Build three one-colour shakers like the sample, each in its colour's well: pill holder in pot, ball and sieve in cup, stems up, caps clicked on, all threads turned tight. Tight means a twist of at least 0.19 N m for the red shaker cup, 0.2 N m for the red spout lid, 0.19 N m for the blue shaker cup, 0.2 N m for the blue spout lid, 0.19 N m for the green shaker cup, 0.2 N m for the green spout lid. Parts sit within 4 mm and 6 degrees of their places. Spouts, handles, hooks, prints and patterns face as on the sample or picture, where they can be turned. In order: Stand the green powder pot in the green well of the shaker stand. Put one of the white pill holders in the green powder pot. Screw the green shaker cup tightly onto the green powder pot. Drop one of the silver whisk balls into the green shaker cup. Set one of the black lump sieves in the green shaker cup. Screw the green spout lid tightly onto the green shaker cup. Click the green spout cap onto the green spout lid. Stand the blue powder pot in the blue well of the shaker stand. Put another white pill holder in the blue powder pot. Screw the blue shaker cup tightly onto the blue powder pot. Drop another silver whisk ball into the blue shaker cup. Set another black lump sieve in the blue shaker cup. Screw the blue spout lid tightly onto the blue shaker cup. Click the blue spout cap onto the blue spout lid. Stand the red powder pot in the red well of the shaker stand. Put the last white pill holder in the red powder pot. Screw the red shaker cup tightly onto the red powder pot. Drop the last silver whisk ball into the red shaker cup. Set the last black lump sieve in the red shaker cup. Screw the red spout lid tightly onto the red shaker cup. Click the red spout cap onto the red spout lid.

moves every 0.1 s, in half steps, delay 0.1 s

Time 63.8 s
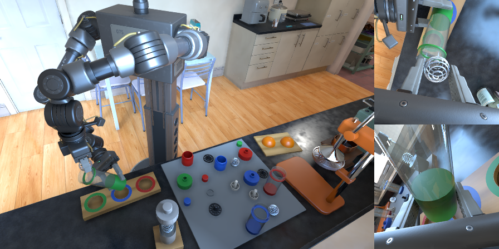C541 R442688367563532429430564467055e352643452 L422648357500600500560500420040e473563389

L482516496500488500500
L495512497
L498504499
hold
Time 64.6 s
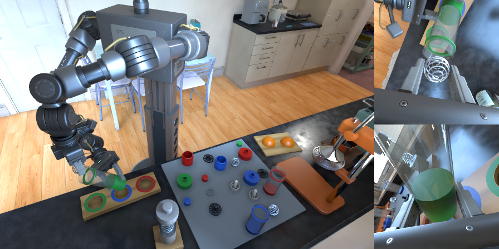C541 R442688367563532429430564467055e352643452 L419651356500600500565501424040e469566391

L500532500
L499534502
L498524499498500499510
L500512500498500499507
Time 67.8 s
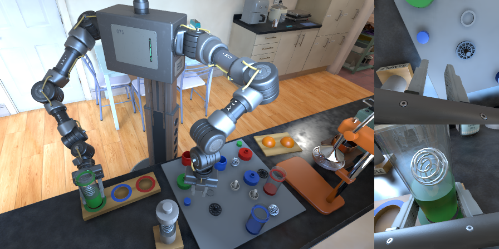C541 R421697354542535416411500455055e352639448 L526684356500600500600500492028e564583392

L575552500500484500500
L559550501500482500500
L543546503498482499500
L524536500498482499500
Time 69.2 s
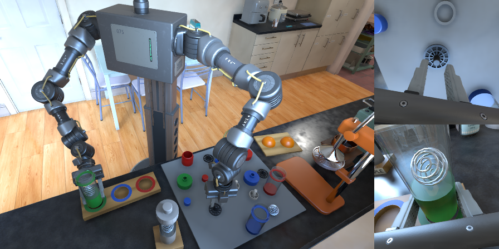C541 R421697354542535416411500455055e353640448 L541700356500600500599500512028e568592395

R499516502 L500526500
R499516502 L500522500
R500516500 L500516500
hold
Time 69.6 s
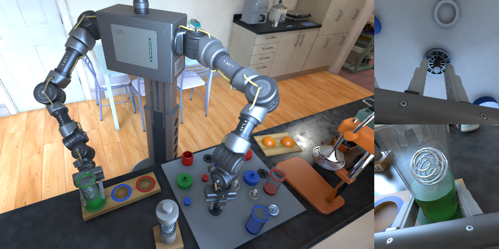C541 R421701354542535416411500455055e355642449 L540705356500600500599500512028e566595394

hold
R499500502 L499500502
L499500502500500500481
hold
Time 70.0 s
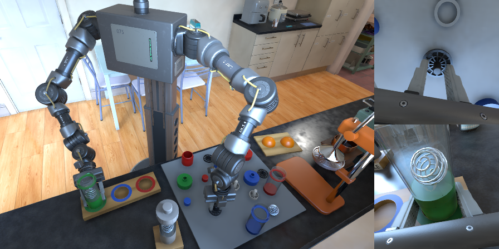C541 R421702354542535416411500455055e355642449 L540706356500600500599500512028e566595394

hold
hold
hold
hold
L500492500500500500496
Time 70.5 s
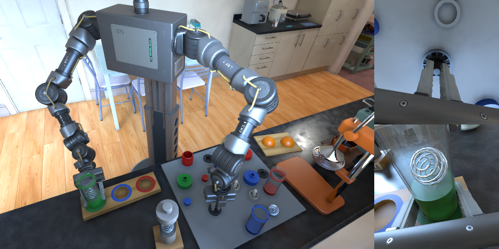C541 R421702354542535416411500455055e355642449 L540706356500600500599500512012e566595394

L500478500
L489462499500494500500
L470450499500488500500
L445442500501484498500e484470486
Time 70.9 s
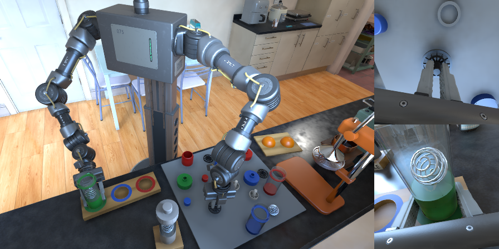C541 R421702355542535416411500455055e355642449 L538699356499600500599501516011e568591395

Re500496496 L423440499501482498500e471468477
L410440500501480498500e461472475
L404444501502480501500e455476472
L404450501502480501500e448478469
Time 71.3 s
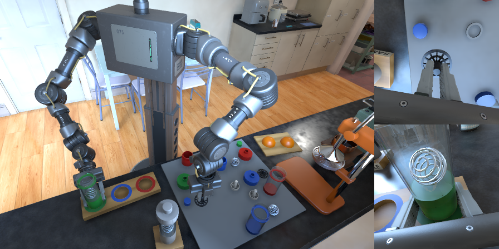C541 R421702354542535416411500455055e355642449 L520686356500600500595500530011e560585390

L401452500500482500500e437476468
L401454500500482500500
L401456500500482500500
L401458500500480500500
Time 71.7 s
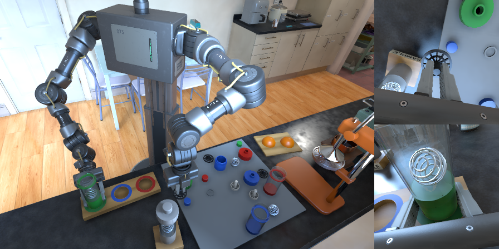C541 R421702355542535416411500455055e355642449 L498676356500600500590500543011e546581383

L398460501500480500500
L398462501502482501500e408464479
L398462501502482501500e404462484
L394462499500480500500e404472488
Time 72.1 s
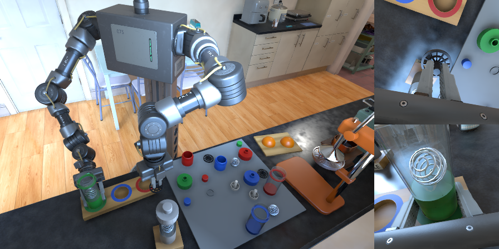C541 R421702354542535416411500455055e355641449 L477668356500600500583500555011e528574379

L394464501500480500500e403470494
L398466501500482500500e402466501
R500500500500500500500 L396468500500482500500
L396472500498482499500
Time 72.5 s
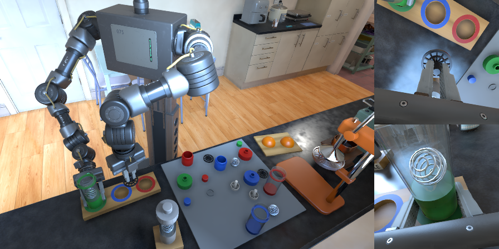C541 R421702355542535416411500455055e355642449 L454660357500600501574500567011e507569379

L394474501500482500500e395486517
L394478499500480500500e389484525
L399482499499480502500
L411490500497482501500
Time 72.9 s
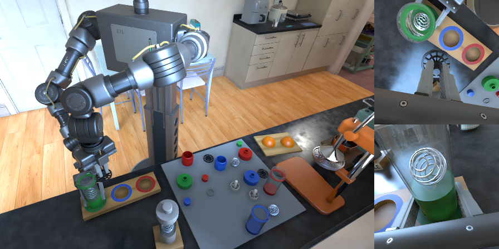C541 R421702354542535416411500455055e355642449 L432656357500600501564500577011e484567384

L429500500500482500500
L450510499500482500500
L470516499499480502500
L487514499497486501500
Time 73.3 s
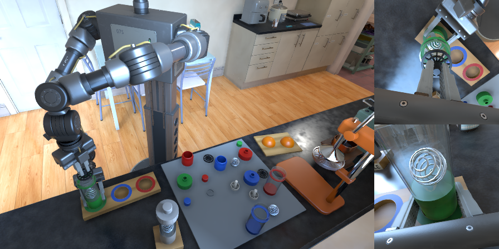C541 R421702355542535416411500455055e355642449 L420657357500600500553500585011e471571389

L498508499500494500500
L502504501500498500500
hold
hold
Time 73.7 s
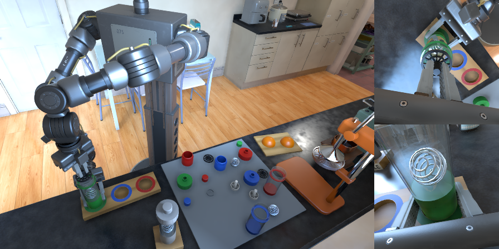C541 R421702354542535416411500455055e355642449 L420658357500600500550500587011e470572389

L500504500
L502508501
L502510501
L500508500
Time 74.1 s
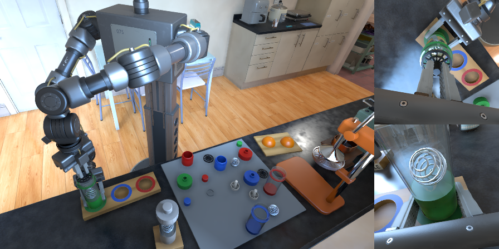C541 R421702354542535416411500455055e355642449 L420660357500600500550500587011e470573389

L500508500
L500508500
L500506500
hold
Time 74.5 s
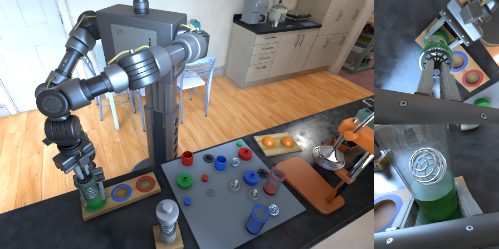C541 R421702354542535416411500455055e355642449 L420661357500600500550500587011e470574389

hold
hold
L502512501
L500524500
L500522500
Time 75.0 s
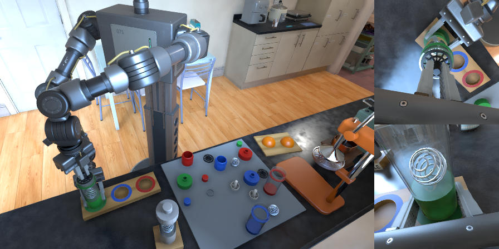C541 R421702355542535416411500455055e355642449 L420663357500600500550500587011e470576389

L500512500500500500510
L500506500500500500506
hold
hold
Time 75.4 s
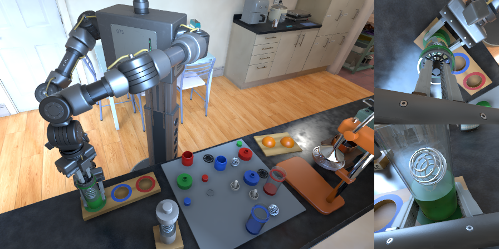C541 R421702354542535416411500455055e355642449 L420666357500600500550500587017e470577389

L499496502500498500500
L500484500500492500500
L502472501500484500500
L512464503500478500500
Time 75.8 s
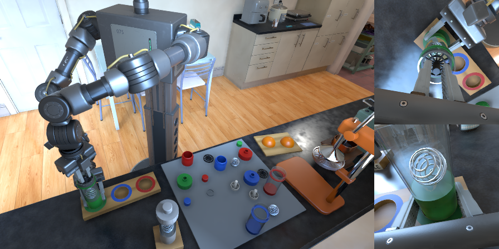C541 R421702354542535416411500455055e355642449 L420664357500600500546500589017e470576389

L523466508500478500540e532466488
L548480516501478498540e558460481
L570494524501478498540e586470472
L592508530502478501540e607490466
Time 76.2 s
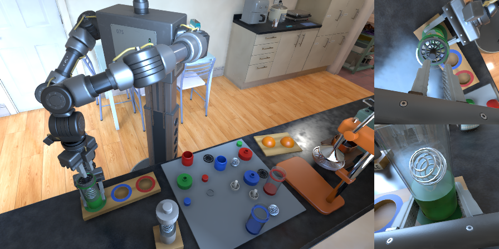C541 R421702355542535416411500455055e355642449 L427658360501600500531500595036e482569384

L601516534502478501539e614502469
L605524536502478501500e613514476
L604530538500478500500e607516484
L602534537500478500500
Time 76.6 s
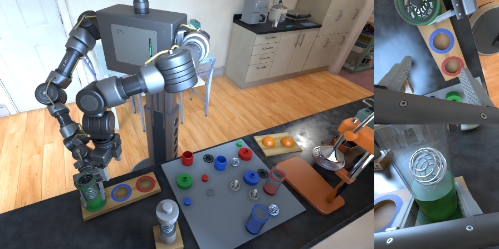C541 R421702354542535416411500455055e355641449 L448662366500600500515500599082e507571379

L598534537501480498500
L598538535503480499500
L597540534502478501500
L597542534500478500500
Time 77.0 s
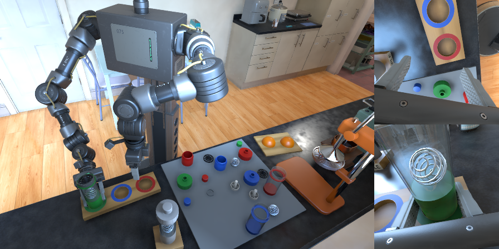C541 R421702354542535416411500455055e355641449 L470670374500600500499500600082e528577379

L597544534501478498500
L597548534501478498500e587528521
L593550533500478500500e583534526
L585552531500478500500e580542531
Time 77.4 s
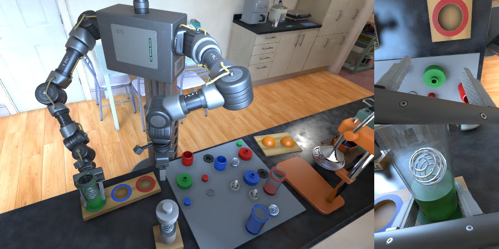C541 R421702354542535416411500455055e355642449 L490680381500600500483500598082e546583383

L579554528500478500500
L563550521500480500500
L546546515501480498500
L526538510501478498500
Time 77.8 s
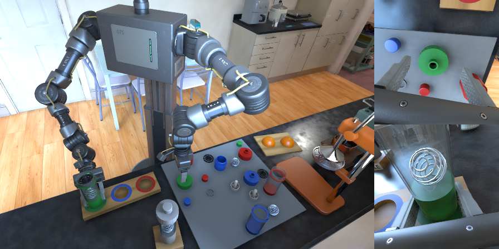C541 R421702355542535416411500455055e355642449 L506691386500600500467500594082e559592389

L511526505500480500500
L504512502500488500500
L500504500
hold
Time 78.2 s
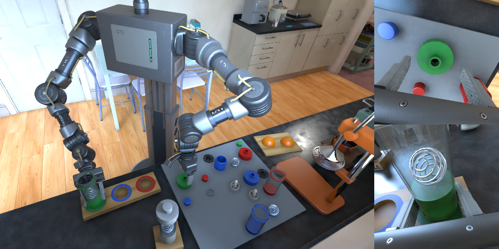C541 R421702354542535416411500455055e355642449 L508696387500600500456500590082e560594390

hold
L501516498
L502532496
L504544497
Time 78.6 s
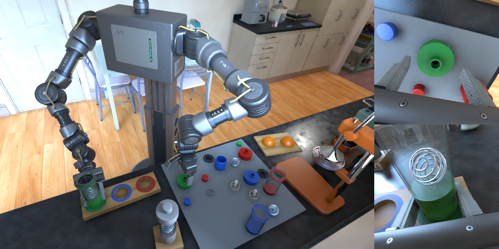C541 R421702355542535416411500455055e355642449 L508699386500600500457500590082e559596390

L501544498
L502538501
L500524500
L499512502
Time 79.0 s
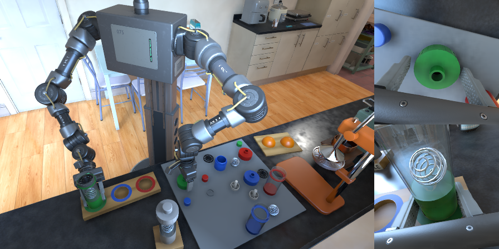C541 R421702354542535416411500455055e355642449 L509707386500600501457500590082e558601390

hold
L500500500
L500500500499498502481
hold
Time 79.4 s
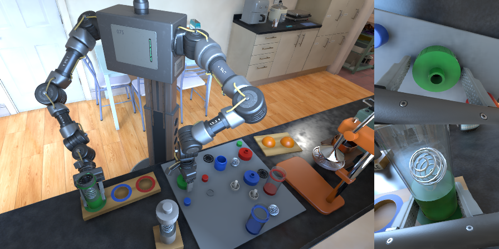C541 R421702354542535416411500455055e355642449 L509708386500600500456500590078e558602390

L500500500500500500500
hold
L500496500e497490496
L500484500500500500494
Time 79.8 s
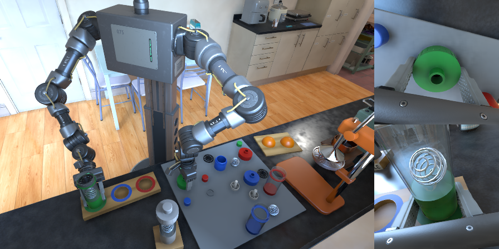C541 R421702354542535416411500455055e355642449 L509707386500600500456500590068e558601390

L496470498500498500500
L481452493500490500500
L461438488500482500500
L440430481501478498500
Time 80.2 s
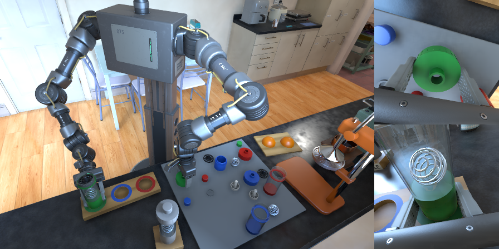C541 R421702354542535416411500455055e355642449 L505698385499600500450500587068e556596389

L427428477501478498500
L418434473501478498500
L416438472500476500500e428458470
L412440470500476500500
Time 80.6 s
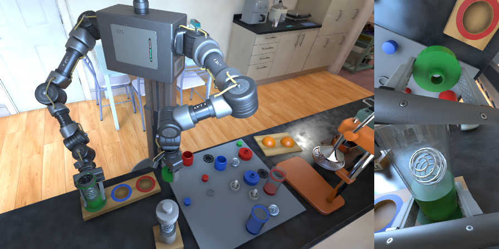C541 R421702354542535416411500455055e355642449 L488684379500600500436500577068e542588382

L412442470500478500500
L410448471500478500500e418458481
L406448469500476500500e409448486
L409450468500476500500e413458492
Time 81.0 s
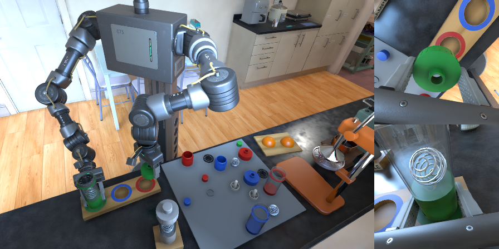C541 R421702354542535416411500455055e355642449 L469672373500600500424500564068e524579378

L406450469500478500500e408456499
L406456469500478500500e405458504
L403456466497476501500e405466509
L405460467497476501500e405480513
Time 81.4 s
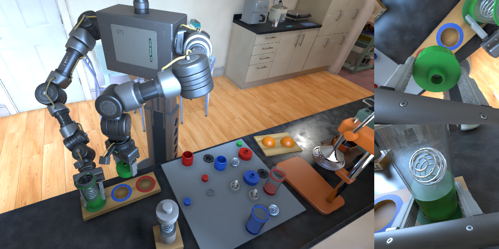C541 R421702354542535416411500455055e355642449 L448662366500600500413500550068e504570379

L404464468500478500500e398490519
L409470468500478500500e400492524
L412478470497478501500
L428490475497478501500
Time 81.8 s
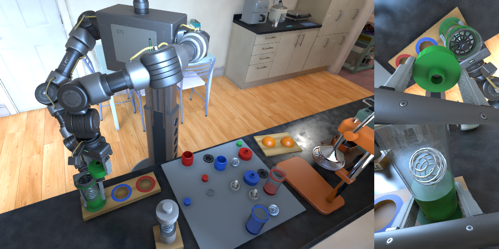C541 R421702354542535416411500455055e355641449 L429655360500600500406500535068e482568384

L442502482500476500500
L464512487500476500500
L482518492498478499500
hold
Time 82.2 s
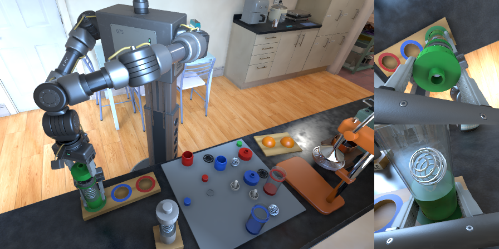C541 R421702355542535416411500455055e355641449 L420657357500600500402500518068e470573389

L501504498499496502500
hold
hold
L501514503500484500500
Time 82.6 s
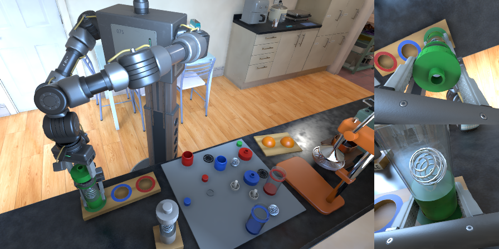C541 R421702354542535416411500455055e355641449 L420658357500600500401500517068e471573389

L500526504501470498500
L501524503501478498500
L498512499
L500508500
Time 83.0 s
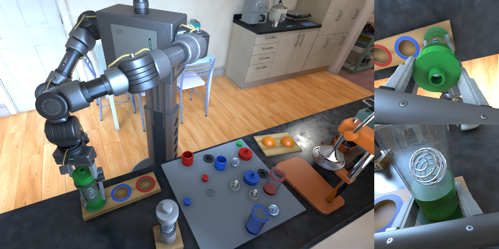C541 R421702354542535416411500455055e355641449 L420662357500600500400500502068e470577389

L500508500
L500506500
hold
hold
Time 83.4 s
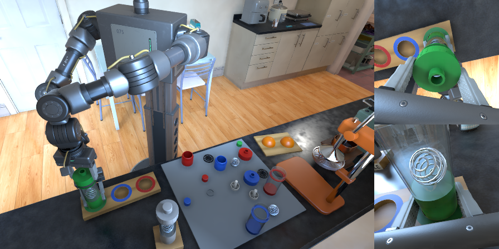C541 R421702354542535416411500455055e355641449 L420664357500600500400500503068e469578389

hold
L502506501
L502512501500504500500
L500510500500530500500
L500504500500562500500
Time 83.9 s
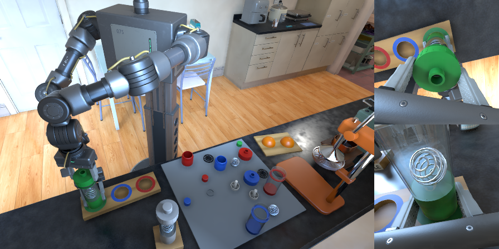C541 R421702355542535416411500455055e355641449 L420665357500600500401500511068e470579389

L500504500500586500500
L500504500500598500500e499476502
L500504500500604500500
L500504500500608500500
